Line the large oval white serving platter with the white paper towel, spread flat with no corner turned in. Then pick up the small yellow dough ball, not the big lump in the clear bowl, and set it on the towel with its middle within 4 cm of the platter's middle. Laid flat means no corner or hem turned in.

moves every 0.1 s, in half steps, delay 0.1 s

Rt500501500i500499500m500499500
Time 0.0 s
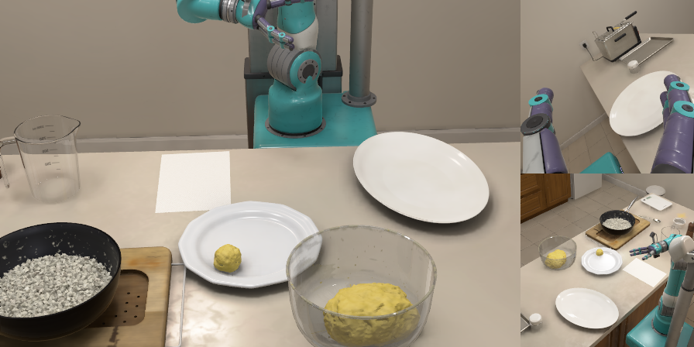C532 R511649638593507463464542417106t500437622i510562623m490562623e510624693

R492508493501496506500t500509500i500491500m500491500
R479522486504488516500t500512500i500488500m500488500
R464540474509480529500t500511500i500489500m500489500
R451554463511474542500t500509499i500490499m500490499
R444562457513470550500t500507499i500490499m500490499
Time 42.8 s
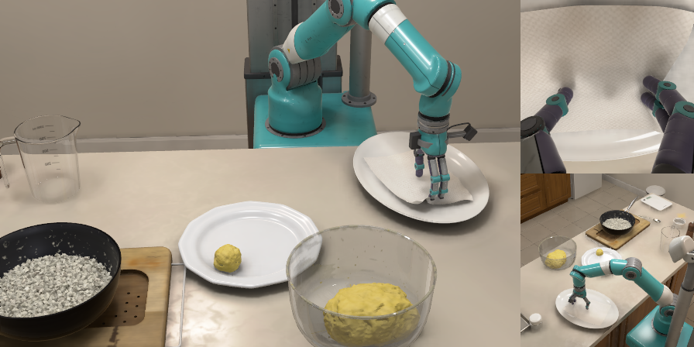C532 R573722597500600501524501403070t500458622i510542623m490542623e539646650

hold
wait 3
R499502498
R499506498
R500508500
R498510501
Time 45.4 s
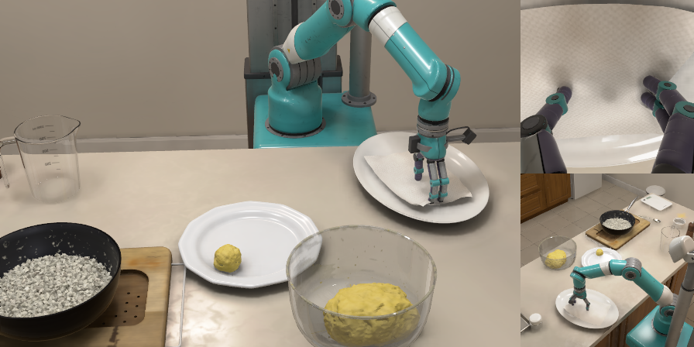C532 R573723597500600501524501403072t500456624i510542623m490542623e539646650

Rt500494500
Rt500494500
Rt500493500
Rt500494499
Rt500493499
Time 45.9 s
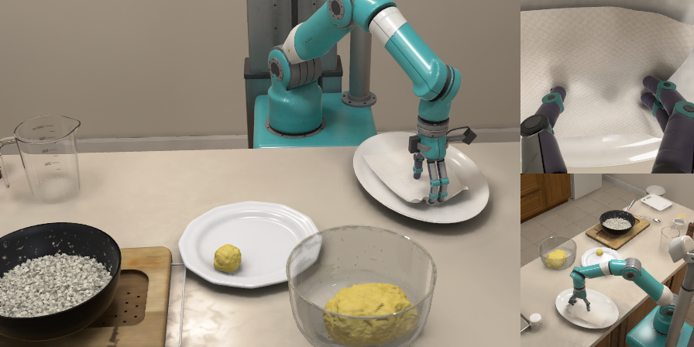C532 R573723597500600501524501403078t500449625i510542623m490542623e539646649

Rt500493498
hold
Rt500494498
R500498500t500495499
R500486500t500496499
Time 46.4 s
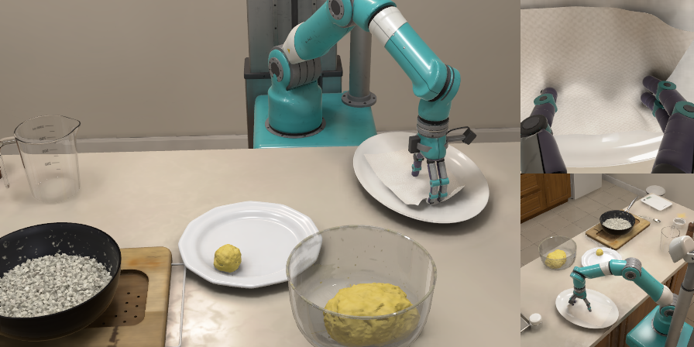C532 R573723597500600501524501403087t500440623i510541623m490542623e539646650

R498468501t500496499
R495452507
R491448514
R491468514
hold
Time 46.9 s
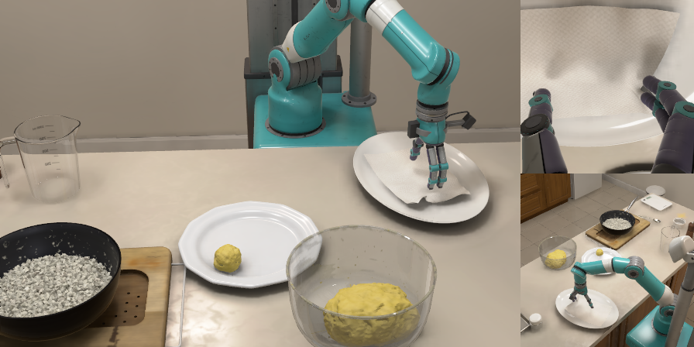C532 R572714599500600501524501403093t500434621i510542623m490542623e537643653

hold
R499500498
hold
R497496499t500506501i500498500m500498500
R487480493t500515501
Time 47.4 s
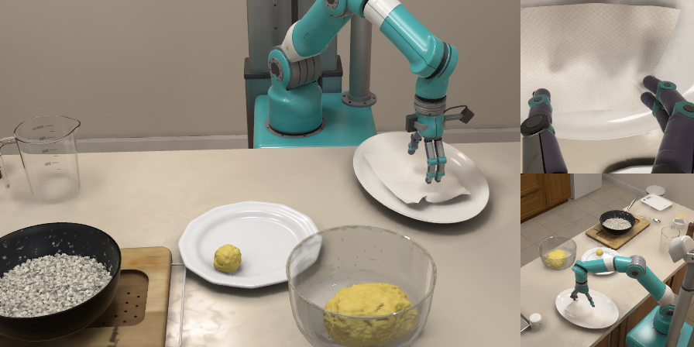C532 R571713600500600501524501403093t500434621i510542623m490542623e537642653

R470458486
R447436476503506492500t500513500
R428424466504514482500t500512499
R413438460503522471500t500507500i500498500m500498500
R406460459502528465500t500510501i500491500m500491500
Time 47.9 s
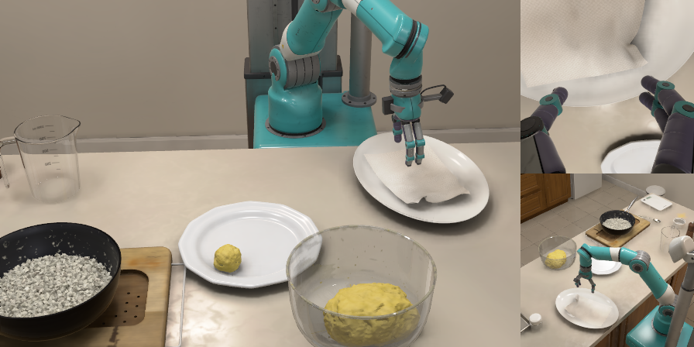C532 R558698593510599502517500401072t500454622i510540623m490540623e529639653

R395480456499532464500t500504500i500500499m500500501
R387494453495534464500t500506500i500497500m500497500
R385500454491536466500t500500499i500504500m500504500
R385500454488538468500
R387502453482540471500t500499500i500503500
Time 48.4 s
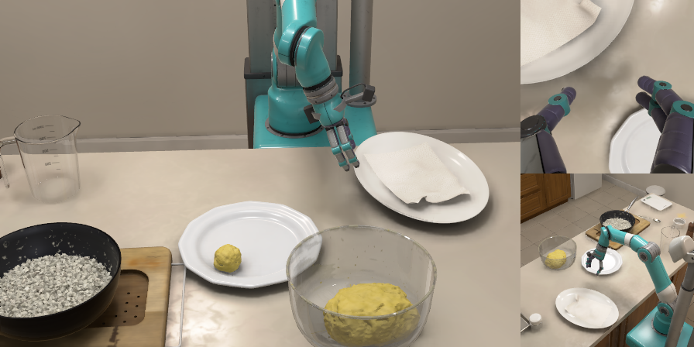C532 R529694581542590490484496401062t500460622i510537623m490537623e510637652

R387502453482542474500
R385502454479544477500
R390504454478546480500
R401510457477548483500
R411518456476550485500
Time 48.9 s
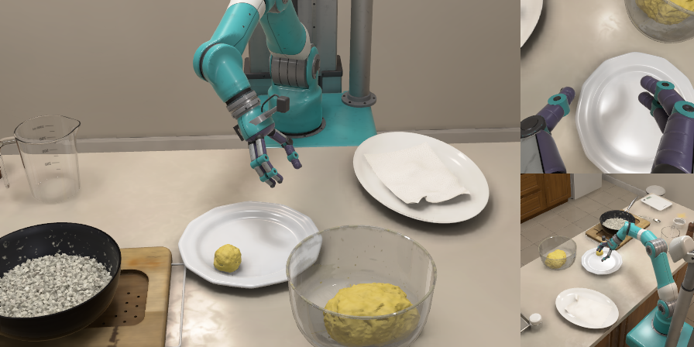C532 R499694567550574455444487418065t500460622i510539623m490539623e495638653

R414530453477548490500
R412542449480544492500
R424550450486534494500
R440548455490520498500
R457538466496510500500
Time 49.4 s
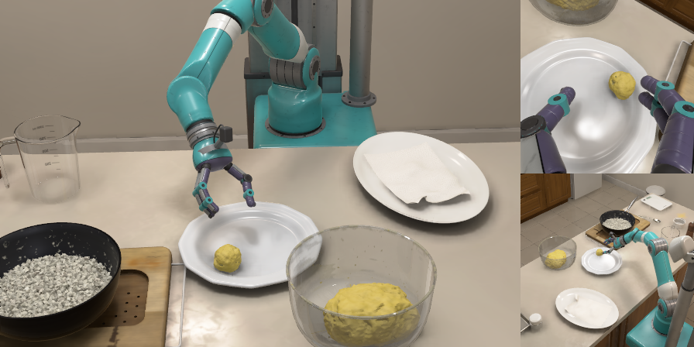C532 R475704554534560427417482447065t500460622i510539623m490539623e486644649

R471528475
R486516487
hold
hold
hold
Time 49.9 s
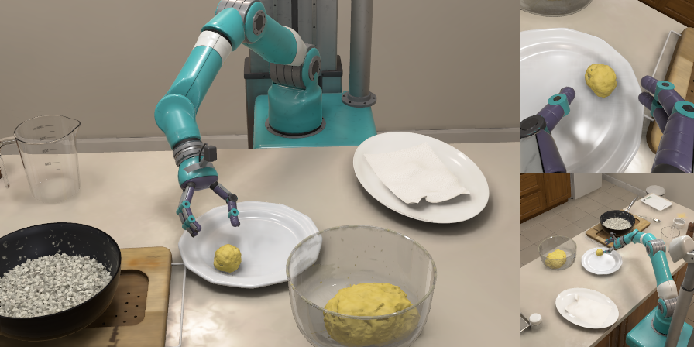C532 R469709550531559426416481450065t500460622i510539623m490539623e482651644

hold
hold
R507506492
R512514485
R517524477
R520532474
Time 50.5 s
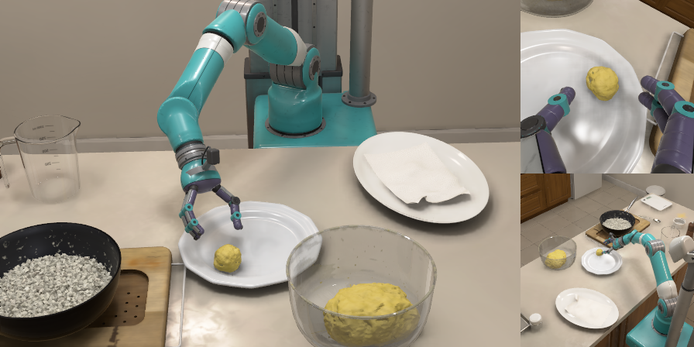C532 R471711548532559426416481449065t500460622i510539623m490539623e483652643

R516534476
R512530480
R507524487
R504518491
R502510495
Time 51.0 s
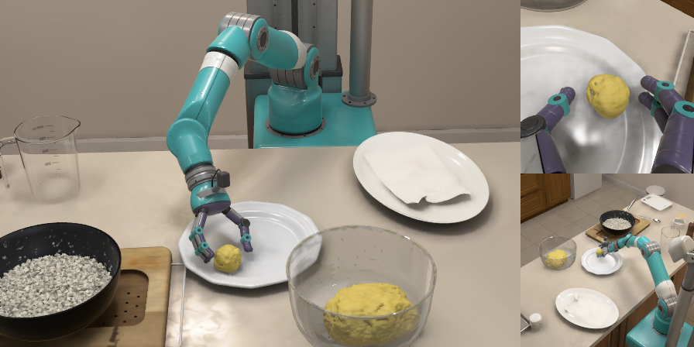C532 R475719542532559426416481449065t500460622i510539623m490539623e483658638

hold
hold
hold
Rt500509500i500491500m500492500
Rt500512500i500488500m500488500
Ri500488500m500488500
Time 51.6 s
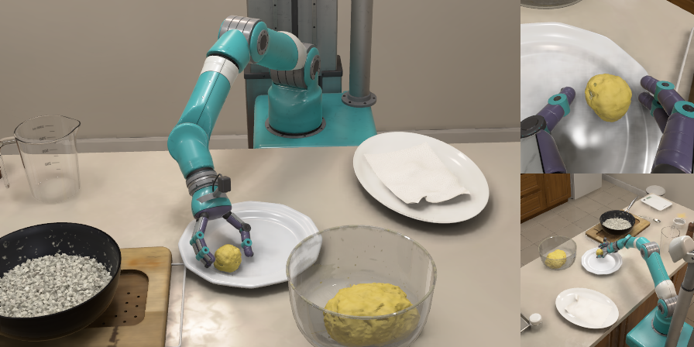C532 R475720542531559426416481450063t500461623i510538623m490538623e483659637

Rt500501500i500499500m500499500
Rt500505499i500496500m500496500
Rt500504500m500496500
Rt500503500i500497500m500497500
Rt500508499i500494499m500493499
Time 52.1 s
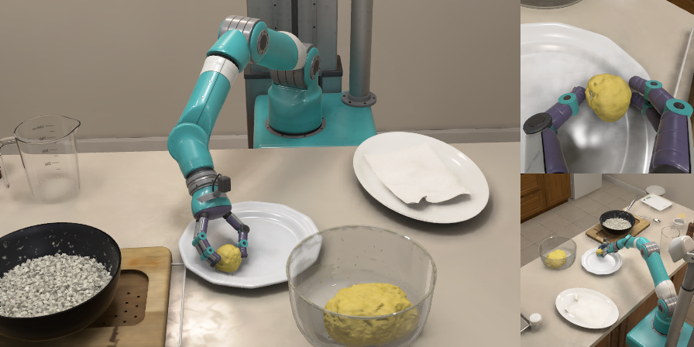C532 R475720542531559426416481450041t500472622i510527623m490528624e483659637

Rt500512497i500491498m500489498
Rt500513496i500491498
Rt500511497i500491499m500489498
Rt500508498i500494499m500491498
Rt500505500i500496500m500493499
Rt500503500i500497500m500495499
Rt500502500i500498500m500496499
R500498500t500501500i500499500m500497500
R500486500
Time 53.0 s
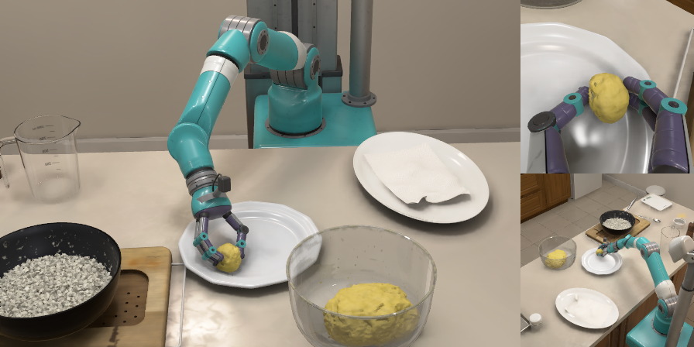C532 R475720542531559425416481450032t500477622i510522623m490524623e483659637

R501472502t500501500
R505454506i500499500
R513442511
R522442516m500498500
R525450518
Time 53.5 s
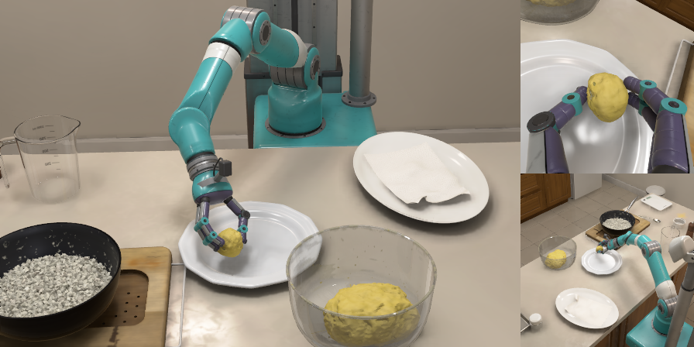C532 R476711543531559425416481450034t500475622i510523623m490525624e485654640

R517468511t500502500
R506490503500498500500i500499500m500497499
hold
R500500500
R501498502
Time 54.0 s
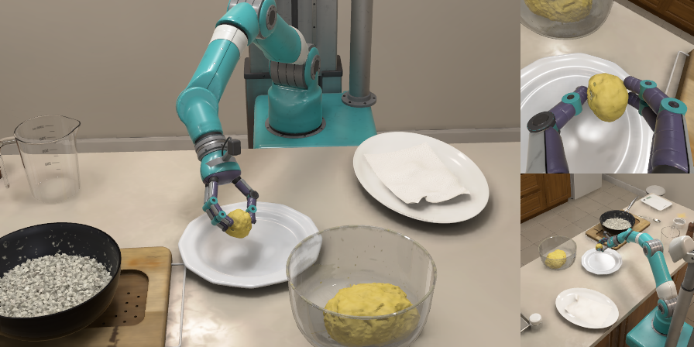C532 R480704545532559426416481449035t500475623i510523623m490525624e488648644

R515496510500496500500t500506498i500497499m500495499
R535494524501490502500t500509497i500495498m500493498
R563488542504480503500
R584482557505474502500i500495499
R596480567507470501500
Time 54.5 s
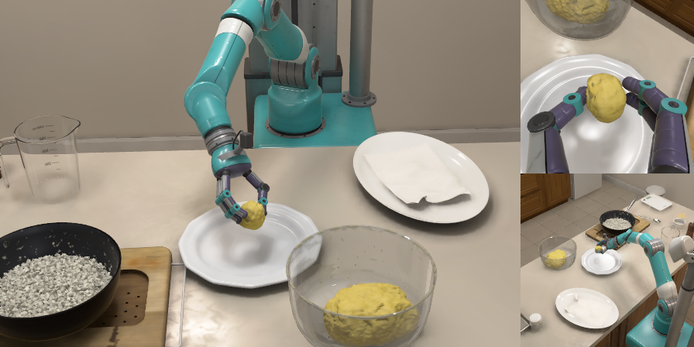C532 R488702551537560429421481442031t500477622i510521622m490524623e491644647

R602480569506470499500t500506499m500494499
R601482567504470500500
R599484568505468502500
R600490569507466501500m500494499
R602496569506468499500t500506499
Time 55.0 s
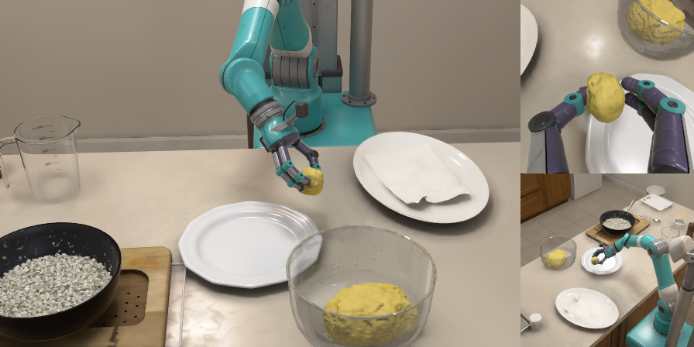C532 R512698567552563442437482425029t500478622i510521623m490523623e501634658

R601506567504468500500m500494499
R601516567504468500500
R601522567506468499500t500506498i500496499
R600526565506468499500m500493498
R597532564504468500500
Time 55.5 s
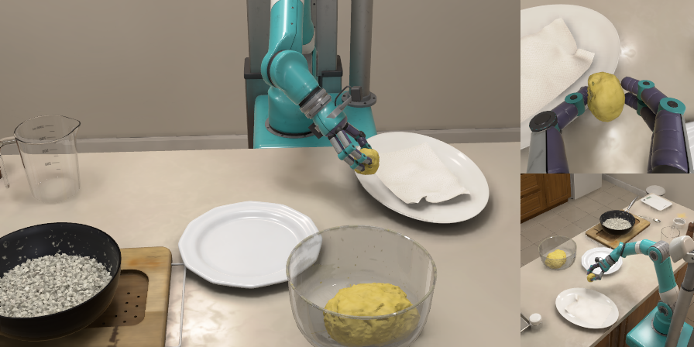C532 R543700588567565464464486408028t500479622i510520623m490522623e509630665

R594540563504466500500
R590554559504474500500t500506499m500494499
R583570554502486499500
R554562537
R520540517
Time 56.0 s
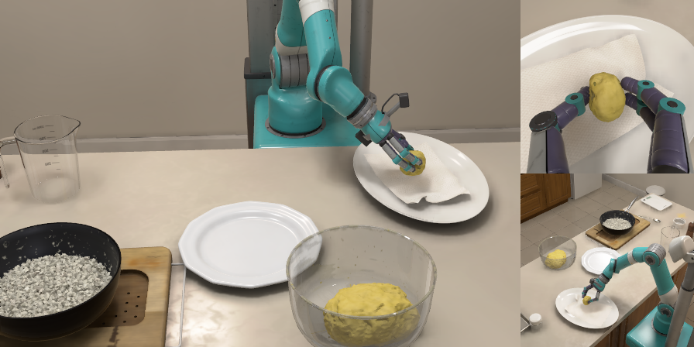C532 R568713605573566483487489402027t500479622i510520622m490522623e517631662

R502520504t500505499m500495499
R500512500t500504499i500497500
Rt500503499i500498500m500496499
Rt500502499
Ri500499500m500497500
